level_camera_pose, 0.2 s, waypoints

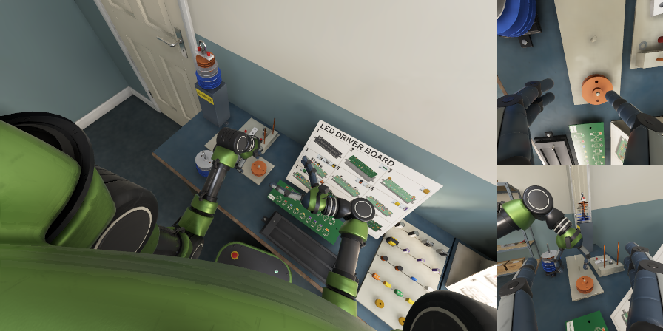R 140 627 296, -62 0 78, 78 0 62, 126, tips 0 -75 146, 12 74 147, -12 74 147. L 1 758 408, -1 100 0, 78 1 63, 76, tips 0 47 145, 12 -47 147, -12 -46 147. Camera 848, 0 89 46, 100 0 0
R535657324438500578578500562126t500500500i500500500m500500500 L500689352499600500578501563076t500500500i500500500m500500500

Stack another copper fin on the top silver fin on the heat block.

L511696353500600500578500563076t500501500
